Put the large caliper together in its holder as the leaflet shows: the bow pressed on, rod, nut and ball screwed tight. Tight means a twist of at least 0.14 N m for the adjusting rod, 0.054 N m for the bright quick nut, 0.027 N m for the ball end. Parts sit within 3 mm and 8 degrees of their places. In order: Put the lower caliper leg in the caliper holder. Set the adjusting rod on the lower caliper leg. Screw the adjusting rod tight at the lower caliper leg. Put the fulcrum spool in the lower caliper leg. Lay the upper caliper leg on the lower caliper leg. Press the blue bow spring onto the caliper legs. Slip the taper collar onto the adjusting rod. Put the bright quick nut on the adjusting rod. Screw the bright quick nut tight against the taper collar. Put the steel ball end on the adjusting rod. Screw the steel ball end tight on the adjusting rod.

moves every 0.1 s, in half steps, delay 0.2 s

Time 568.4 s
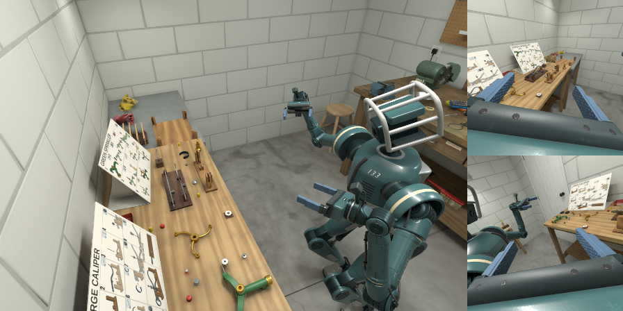C536 R575653537474507404404512526110e626715584 L555649403423507564564522574110e613717353

hold
L503498490498498494500
L506496476497494486500
L513494452495490476500
L518494426491486467500
L524500402489482455500
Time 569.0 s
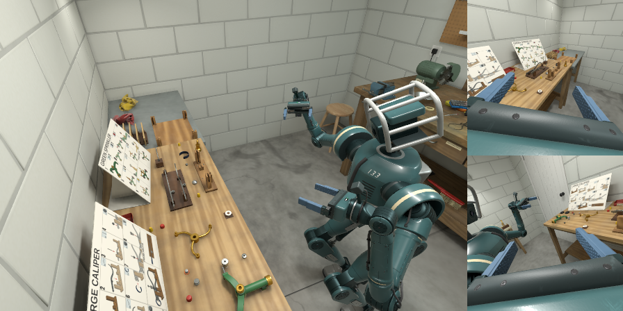C536 R575653537474507404404512526110e626715584 L556649398422516561563518576110e614712349

L528510386486476449500e553412432
L530526387486472448500e589414426
L529546398485472452500e602428438
L523562422487474458500e597448457
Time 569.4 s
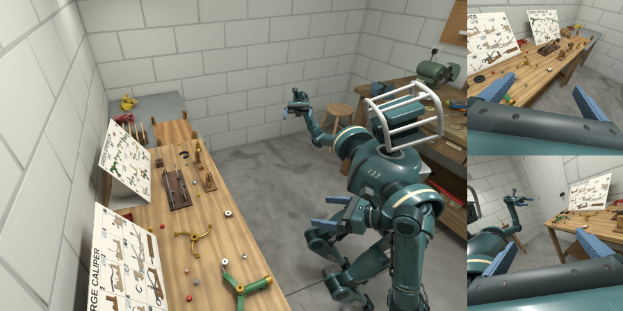C536 R575653537474507404404512526110e626715584 L563652374425550543552504585110e625695335

L515574447488476464500e574470475
L510568470489480472500e544488487
L506552487493486481500
L500530496496492491500
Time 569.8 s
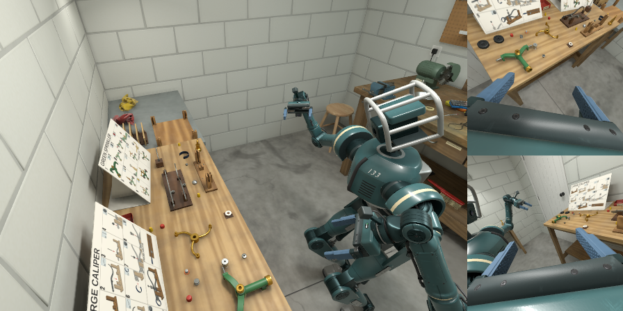C536 R575653537474507404404512526110e626715584 L566664364433569529540500592110e641688329

L499512498
L500502500
hold
hold
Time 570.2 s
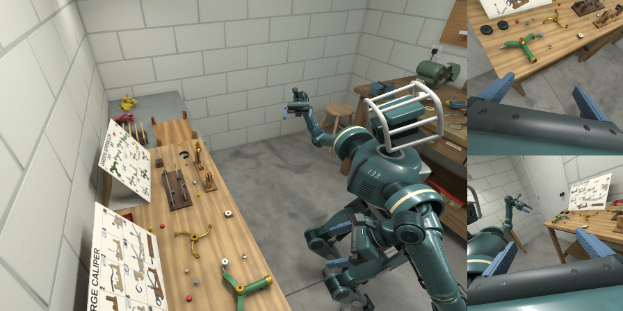C536 R575653537474507404404512526110e626715584 L566668364435572525536500593110e642688328

R500498500 L500498500
R500490500e500490500 L500490500e498490501
R500480500e502480499 L500480500e498480501
R500470500e501470497 L500470500e500468500
R500464500e501462497 L500464500e500460500
R500454500e500454500 L500454500e498454501
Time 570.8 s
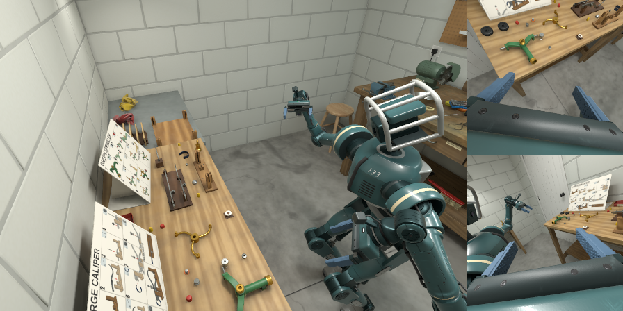C536 R575650537474507404404512526110e626711584 L566665364435572525536500593110e642685329

R500446500e499448503 L500446500e494448500
R500442500e496444506 L500442500e490446502
R500452500e499452503 L500452500e496452500
R500458500e500458500 L500458500e500458500
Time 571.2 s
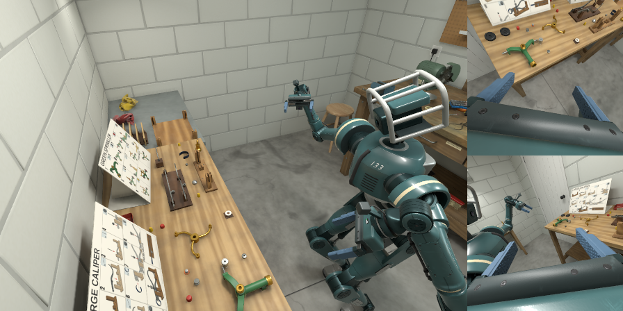C536 R575639537474508404404512527110e625700584 L566653364435572525536500593110e641674329

R500458500e500458500 L500458500e500458500
R500458500e500458500 L500458500e500458500
R500456500e500458500 L500458500e498456501
R500458500e499458498 L500458500e500456500
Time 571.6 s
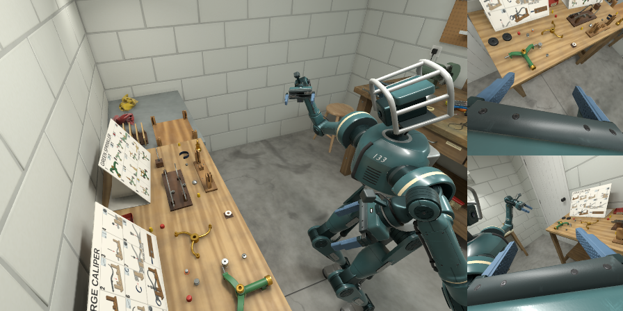C536 R575631537474508404404512527110e625691585 L566645364435572525536500593110e641666329

R500458500e500458500 L500456500e500456500
R500460500e500460500 L500458500e500458500
R500460500e500460500 L500460500e500458500
R500458500e500458500 L500458500e498458501
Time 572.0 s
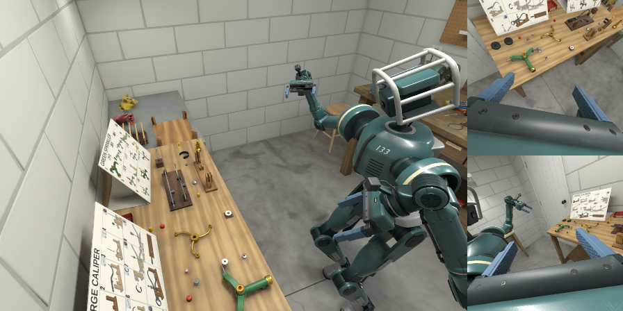C536 R575622537474508404404512526110e625683585 L566637364435572525536500593110e641657329

R500458500e500458500 L500460500e500458500
R500458500e500458500 L500458500e500458500
R500460500e502460499 L500462500e502458499
R500460500e502460499 L500460500e500458500
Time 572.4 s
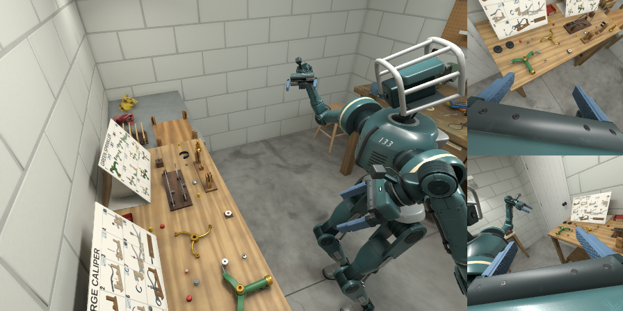C536 R575612537474508404404512526110e625674585 L566627364435572525536500593110e641648329

R500458500e500458500 L500458500e498458501
R500458500e499458498 L500458500e500456500
R500454500e500456500 L500454500e500454500
R500456500e500456500 L500454500e500454500
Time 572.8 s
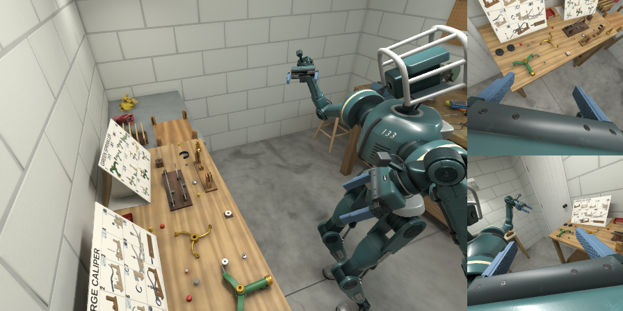C536 R575604537474507404404512526110e625665585 L566619364435572525536500593110e641639329

R500456500e500456500 L500456500e498456501
R500462500e501462497 L500462500e504458499
R500468500e502468495 L500468500e508462499
R500478500e502476495 L500478500e508472499
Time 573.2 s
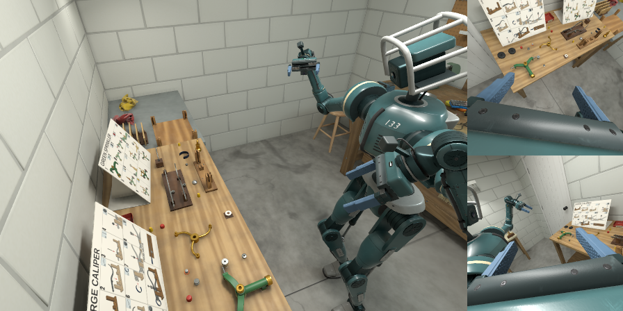C536 R575595537474507404404512527110e625656584 L566610364435572525536500593110e641630329

R500488500 L500490500e506482500
L500498500e500496500
hold
hold
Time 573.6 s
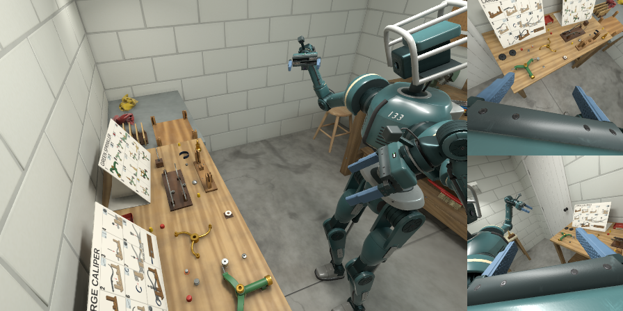C536 R575592537474507404404512526110e626653584 L566607364435572525536500593110e642626328

hold
hold
R500500500 B501499501
B502497502
B504494504
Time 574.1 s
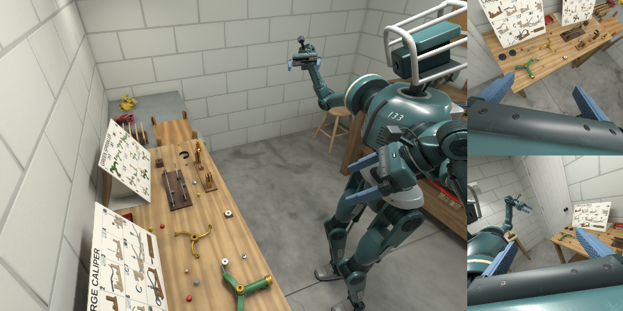C536 R575591537474507404404512526110e625653584 L566606364435572525536500593110e642627329

B506490506
B509487508
B511484510
B513481512
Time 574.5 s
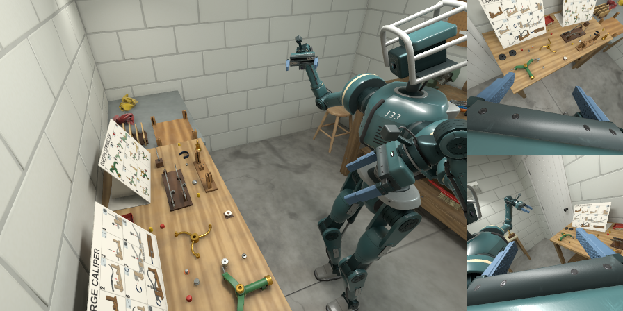C536 R571591539476508403404512525110e620653587 L565606365435572524535500594110e641627332

B514478514
B516476516
B518474518
B520471519
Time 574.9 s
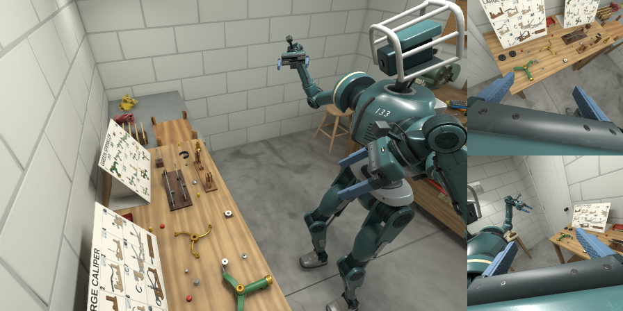C536 R561592543480507402403512521110e609653593 L562606370434572522531500595110e639627339

B522469520
B523466522
B524465523
B525463524
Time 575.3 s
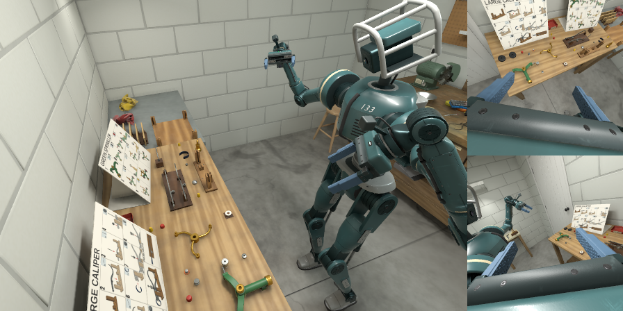C536 R545592549485507401402512515110e590653601 L556606375433572518525500597110e636627349

B526462525
B527461526
B528460526
B528460526
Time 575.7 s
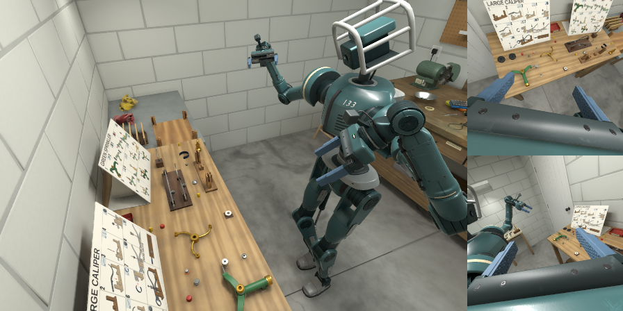C536 R526592554493507401401512508110e567653609 L550606382431572513518500598110e631627361

B528460527
B528459527
B529459527
B528460526
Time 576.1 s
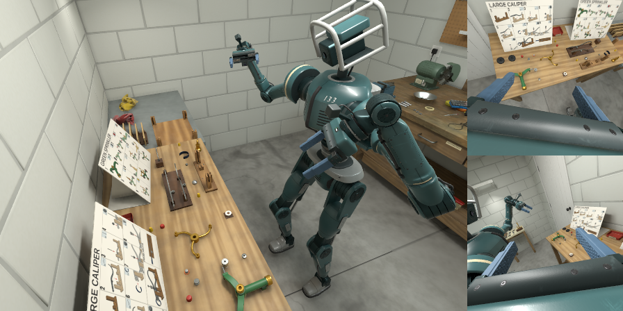C536 R505591558500508400401512501110e542653616 L542606388431572507511500599110e625627374

B528461526
B527461525
B526463524
B524464524
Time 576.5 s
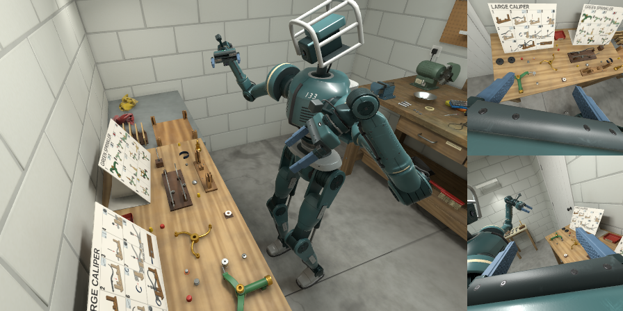C536 R484592561508508401401512493110e517653621 L534606394430572502503500600110e617627386

B523466523
B522467521
B521469520
B519472519
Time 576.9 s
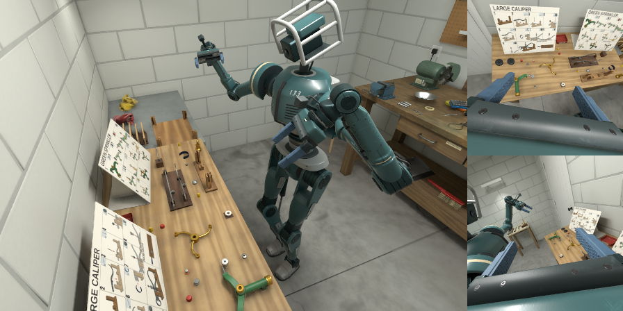C536 R466591562514507401402512487110e494653624 L527606399430572498497500600110e610627396

B518475517
B516477515
B514479513
B512482511
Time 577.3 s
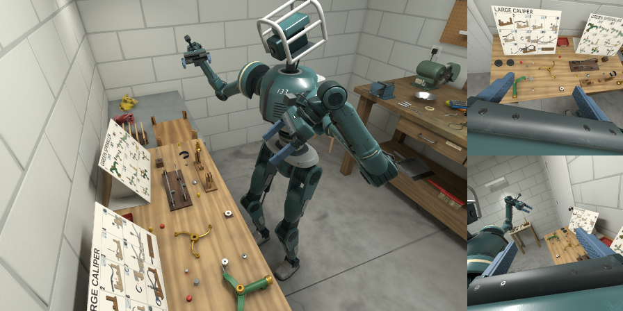C536 R452591561519508402402512482110e477653625 L521606401431572494492500600110e604627403

B510485509
B508489508
B505492506
B503495504
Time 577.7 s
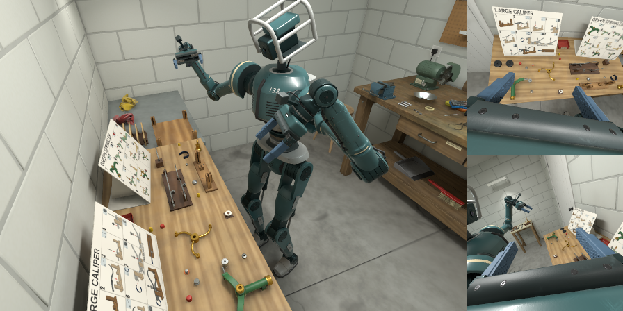C536 R444592561522507403403512479110e467653626 L517606403431572492489500599110e601627407

hold
hold
hold
R499516486505500502500
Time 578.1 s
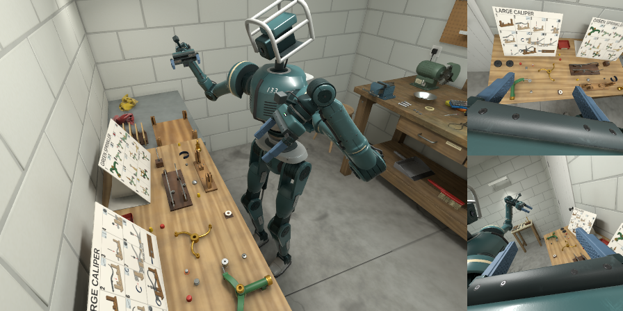C536 R443592561523507403403512478110e465653626 L517606404431572492488500599110e600627408

R493534472510498504460
R490556454516498507460
R488574442522498511460
R487592430526496511460
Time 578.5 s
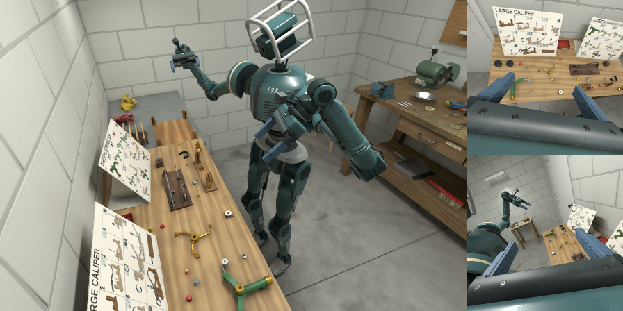C536 R441600554523516404403510478095e466653626 L517606404431572492488500599110e600627408

R484604422529496512460
R484612420529496514500
R484614422529494514500e489470511
R483614425529494512500
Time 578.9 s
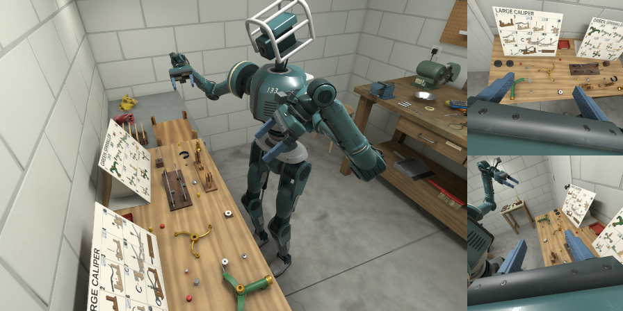C536 R439618540524535409403506477063e465652626 L517606403431572492488500599110e600627408

R483616425529496512500
R483616429527496513500e463464489
R484612433526496511500e456488466
R482614434526496511500e456520444
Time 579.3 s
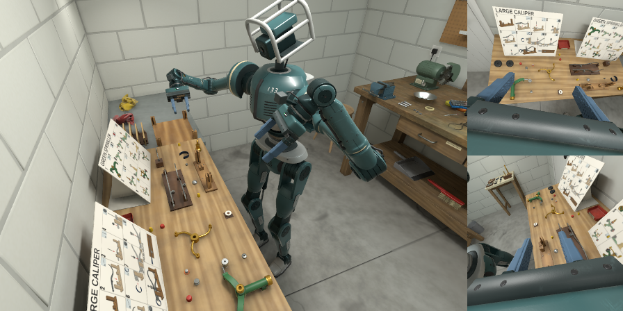C536 R435642525524554419404503473050e460644627 L517606403431572492488500599110e600627408

R482614434526496511500
R484618433526494511500
R484618433524494512500
R485618435523494510500
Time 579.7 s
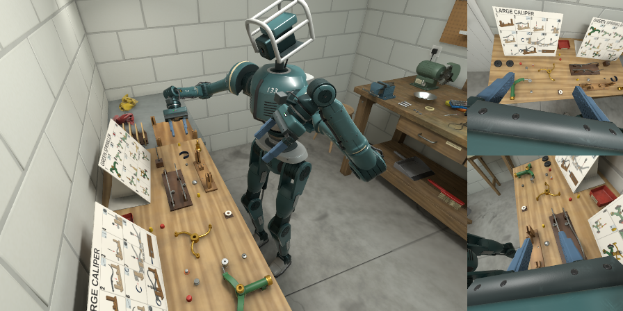C536 R432666511523569432405501470050e452650613 L517606404431572492488500599110e600627408

R485616439523496510500
R488602447521496509500
R489586455518496508500
R491562467513498506500
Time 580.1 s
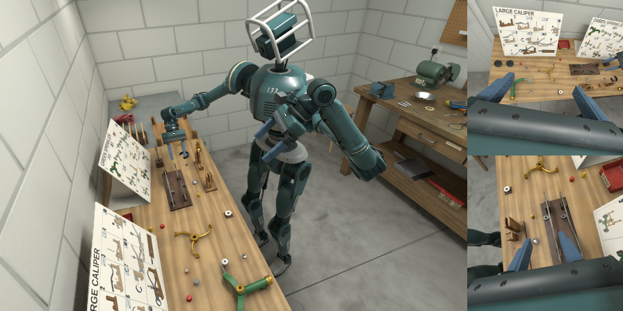C536 R429689499520581445406500465050e449659596 L517606403431572492488500599110e600627408

R494542479508498503500
R496522491
R497508497503500501500
hold
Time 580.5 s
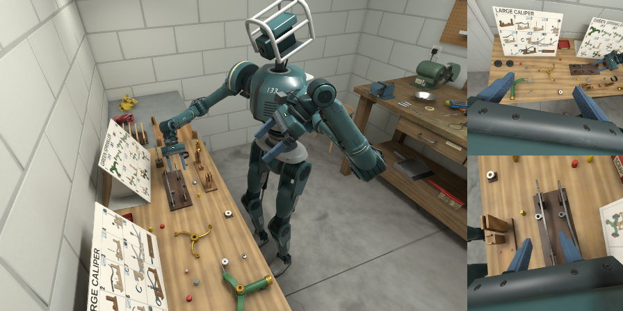C536 R428699494519585450407500464050e448662589 L517606403431572492488500599110e600627408

hold
R503514492498502501475
R507530484
R508544482499502503500
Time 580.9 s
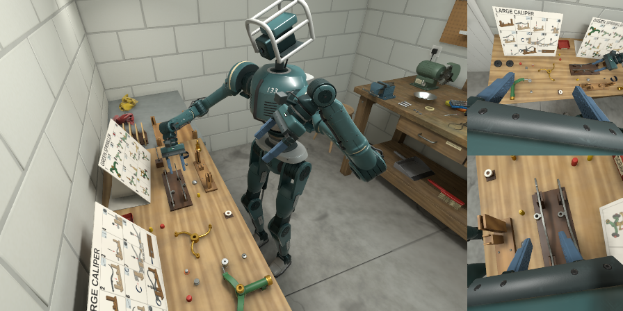C536 R428701492519585450407500464046e448662588 L517606404431572492488500599110e600627408

R504544483
R505538485
R504532490
R503526492
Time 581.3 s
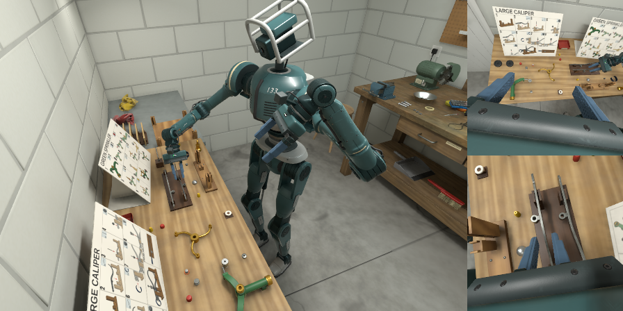C536 R429709489517585450406499465025e450665586 L517606403431572492488500599110e600627408

R502522495
R502514495
R501506497
hold
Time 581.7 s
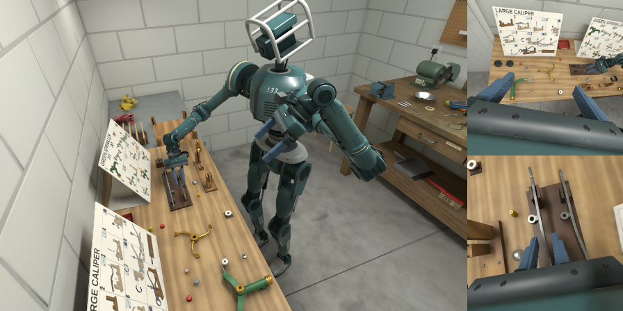C536 R430713488517585450406499465025e451667584 L517606403431572492488500599110e600627408

hold
R500498500500500500475
hold
hold
hold
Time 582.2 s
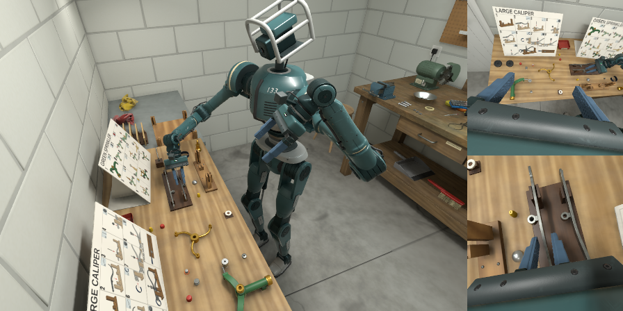C536 R430713488517585450406499465015e451667584 L517606403431572492488500599110e600627408

hold
hold
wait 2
R500494500
R500482500
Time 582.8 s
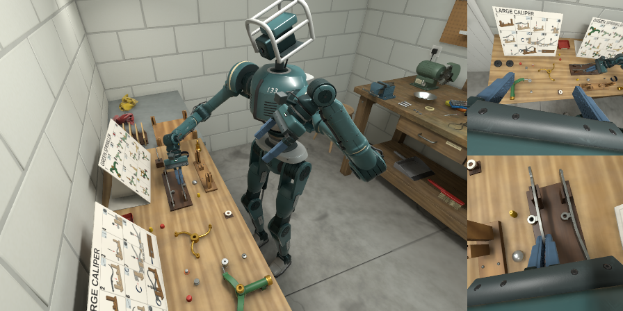C536 R430713488517585450406499465004e451667584 L517606403431572492488500599110e600627408

R500464500e497496503
R503454503
R515446511
R535442523
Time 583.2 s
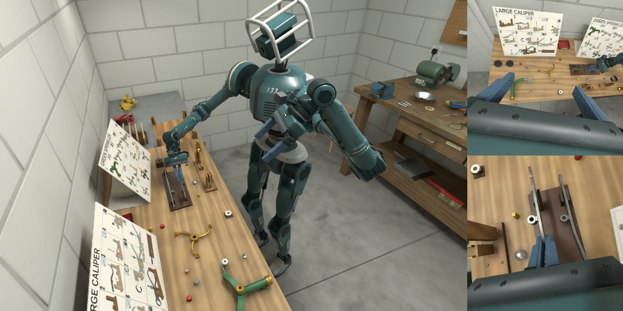C536 R430707488517585450406498465004e451666585 L517606403431572492488500599110e600627408

R559448541
R586464559499498498500
R593484562
R587504558500498496500
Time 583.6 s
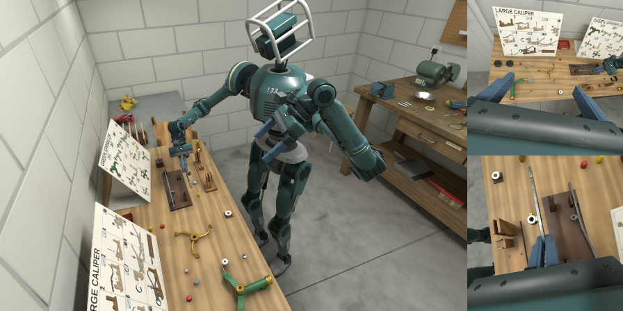C536 R441697496517585450406498465004e451663595 L517606403431572492488500599110e600627408

R568514546
R547516533
R526512518
R511506506
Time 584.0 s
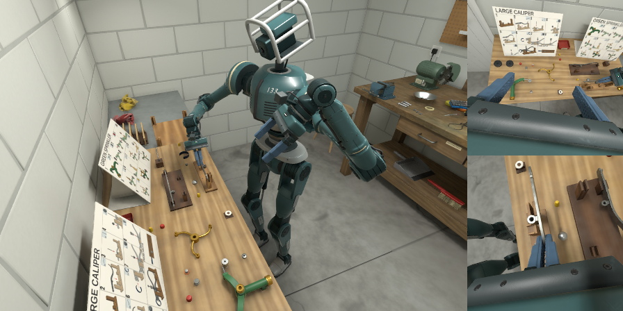C536 R456699506519585450407500464004e456661607 L517606404431572492488500599110e600627408

hold
hold
hold
R500500500
R500504500
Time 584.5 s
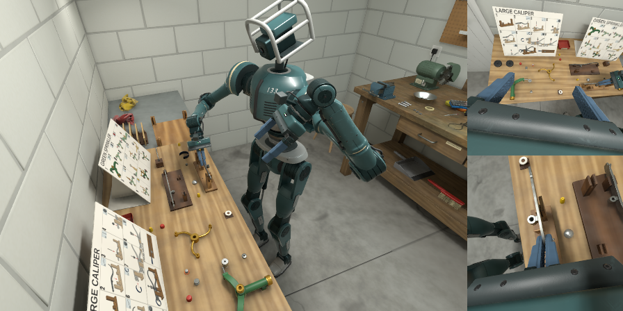C536 R457700507519585450407500464004e456661608 L517606403431572492488500599110e600627408

R502508499501502502500
R502510499
R502510499
R500510500
R500510500
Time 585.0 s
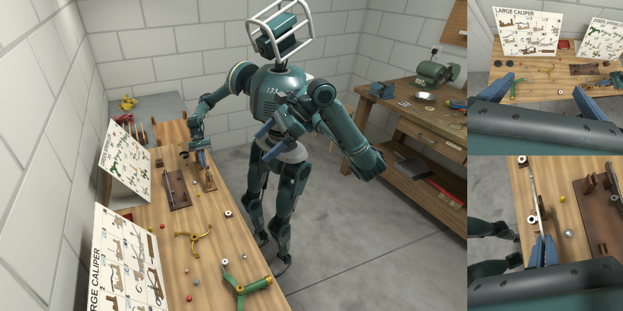C536 R457702506518585451406499465004e457662608 L517606403431572492488500599110e600627408

R500510500
R500510500
R500510500
R500510500
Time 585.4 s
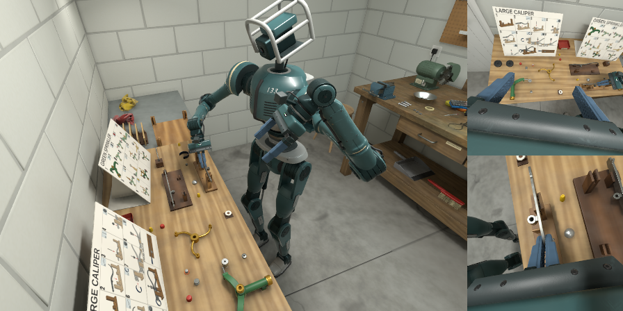C536 R457704506518585451406499465004e458663608 L517606403431572492488500599110e600627408

R501510502
R501510502
R500510500
R500510500
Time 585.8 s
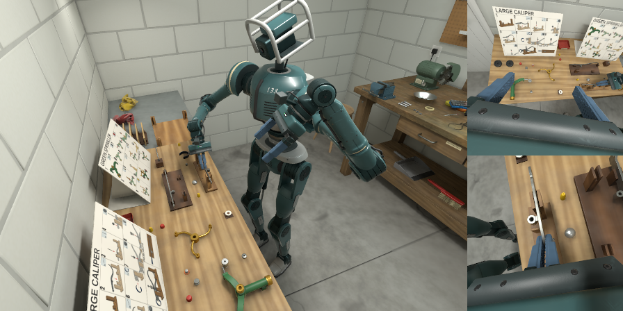C536 R458706506518585451406499465004e458663608 L517606403431572492488500599110e600627408

R500510500
R500510500
R500510500
R500510500
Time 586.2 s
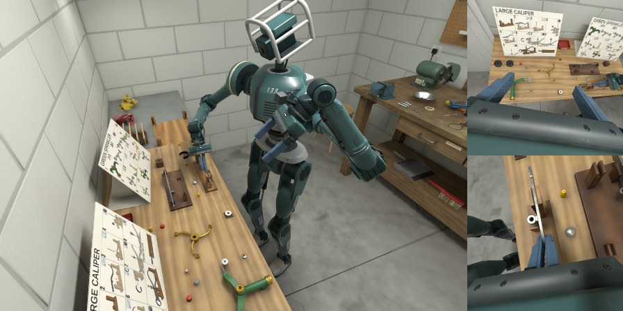C536 R457709507518585451406499465004e459664608 L517606403431572492488500599110e600627408

R500510500
R500510500
R500510500
R500508500
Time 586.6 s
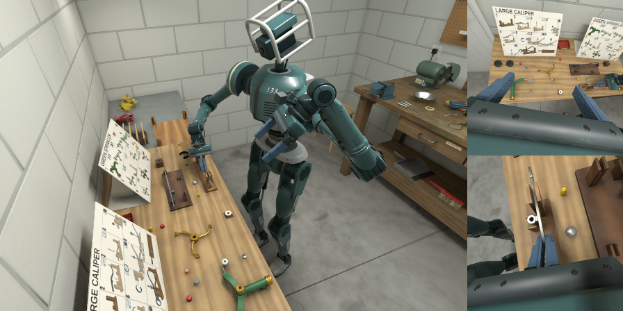C536 R457711506518585451406499465004e459664608 L517606403431572492488500599110e600627408

R501504502
hold
hold
R500502500500500500516
R498498501
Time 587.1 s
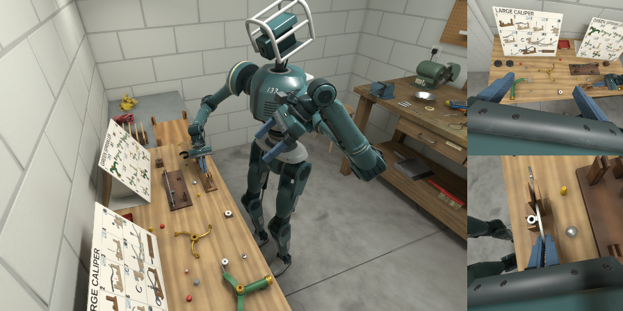C536 R457712506518585450406499465004e459664608 L517606403431572492488500599110e600627408

R498488505
R496474510
R494466513
R494462513
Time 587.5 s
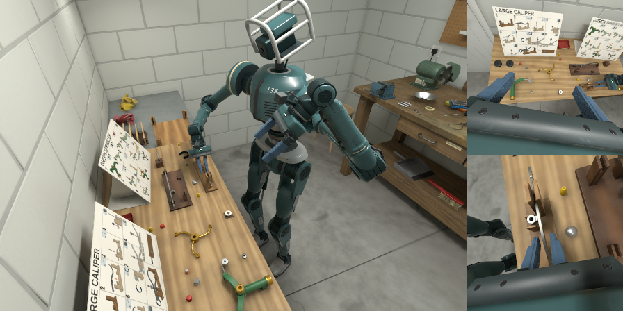C536 R457710507518585450406499465020e459663609 L517606403431572492488500599110e600627408

R496464510
R497474510
R500486504
hold
